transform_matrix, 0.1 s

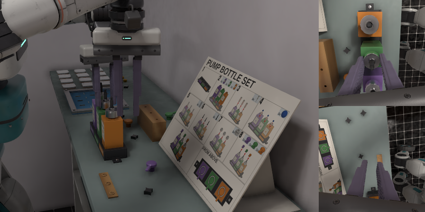R 390 -320 229, 0 0 -100, -99 14 0, 21. L 361 19 136, 0 0 -100, -97 -25 0, 35. Base. Camera 307 -1092 509, 18 93 -33, 98 -18 2
right matrix: -0.137 -0.991 0.001 0.390 -0.991 0.137 -0.002 -0.320 0.002 -0.001 -1.000 0.229; gripper: 0.021
left matrix: 0.246 -0.969 0.002 0.361 -0.969 -0.246 0.000 0.019 0.000 -0.002 -1.000 0.136; gripper: 0.035
base: 0.000 0.000 0.000

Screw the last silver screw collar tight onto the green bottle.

left matrix: 0.245 -0.969 0.002 0.361 -0.969 -0.245 0.000 0.019 0.000 -0.002 -1.000 0.136; gripper: 0.050
